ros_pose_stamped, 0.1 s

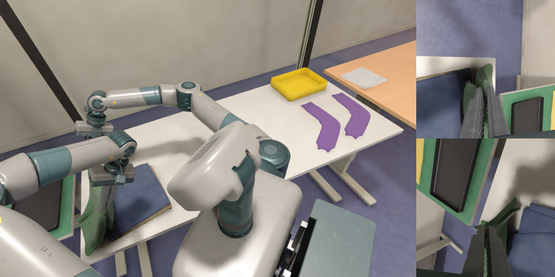R 752 -33 203, 12 54 -83, -36 -76 -54, 5. L 524 75 203, 23 50 -84, 35 76 55, 6. Base. Camera -40 174 886, 43 -56 -71, -84 -53 -9
right_pose: {position: {x: 0.7517, y: -0.0334, z: 0.2025}, orientation: {x: -0.938, y: 0.193, z: -0.006, w: 0.289}}
right_gripper: {position: 0.0050}
left_pose: {position: {x: 0.5236, y: 0.0751, z: 0.2025}, orientation: {x: 0.208, y: 0.935, z: 0.280, w: 0.062}}
left_gripper: {position: 0.0064}
base: {forward: 0.0000, left: 0.0000, turn_left: 0.000}

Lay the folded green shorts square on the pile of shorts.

right_pose: {position: {x: 0.7404, y: -0.0586, z: 0.1849}, orientation: {x: -0.938, y: 0.192, z: -0.005, w: 0.288}}
right_gripper: {position: 0.0000}
left_pose: {position: {x: 0.5118, y: 0.0498, z: 0.1847}, orientation: {x: 0.207, y: 0.936, z: 0.278, w: 0.062}}
left_gripper: {position: 0.0042}
base: {forward: 0.0001, left: 0.0001, turn_left: 0.000}
